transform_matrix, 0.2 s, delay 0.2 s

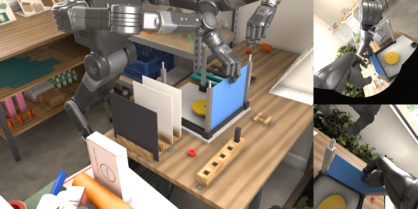R 588 45 1012, 8 -4 -100, 100 -5 8, 0, tips 15 38 125, 24 53 126, 6 53 126, -10 41 62, -22 40 56. L 598 177 1113, -1 -1 -100, 3 100 -1, 18, tips 15 -24 124, 15 -70 126, 6 -44 75, -10 -41 66, -21 -40 59. Base. Camera 1095 -928 1629, -56 61 -56, 76 65 -5
right matrix: 0.053 0.996 0.075 0.588 0.998 -0.050 -0.040 0.045 -0.036 0.077 -0.996 1.012; gripper: 0.000; thumb: 0.015 0.038 0.125; index: 0.024 0.053 0.126; middle: 0.006 0.053 0.126; ring: -0.010 0.041 0.062; little: -0.022 0.040 0.056
left matrix: -1.000 0.029 -0.006 0.598 0.030 1.000 -0.010 0.177 0.006 -0.010 -1.000 1.113; gripper: 0.018; thumb: 0.015 -0.024 0.124; index: 0.015 -0.070 0.126; middle: 0.006 -0.044 0.075; ring: -0.010 -0.041 0.066; little: -0.021 -0.040 0.059
base: 0.000 0.000 0.000

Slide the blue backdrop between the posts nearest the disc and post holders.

right matrix: 0.053 0.996 0.076 0.588 0.998 -0.050 -0.039 0.045 -0.035 0.078 -0.996 1.012; gripper: 0.006; thumb: 0.015 0.036 0.125; index: 0.024 0.057 0.126; middle: 0.007 0.056 0.126; ring: -0.010 0.041 0.060; little: -0.022 0.040 0.055
left matrix: -1.000 0.029 -0.007 0.599 0.030 1.000 -0.009 0.177 0.006 -0.009 -1.000 1.113; middle: 0.006 -0.043 0.074
